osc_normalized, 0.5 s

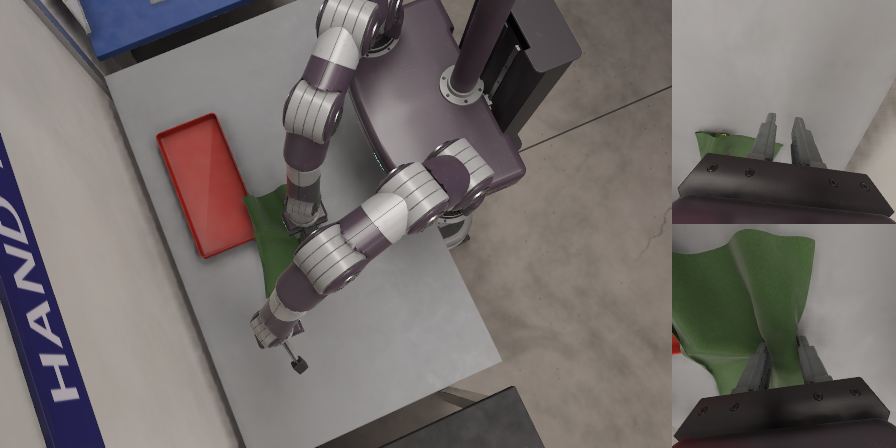R 339 86 19, 5 3 -100, -100 -1 -5, 39. L 475 299 82, -1 0 -100, 100 0 -1, 24. Base. Camera 377 411 1462, -7 -21 -98, -92 39 -1

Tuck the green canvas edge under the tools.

[0.000, 0.000, 0.000, 0.000, 0.000, 0.000, 0.45, 0.000, 0.000, 0.000, 0.000, 0.000, 0.000, 0.48, 0.000, 0.000, 0.000]
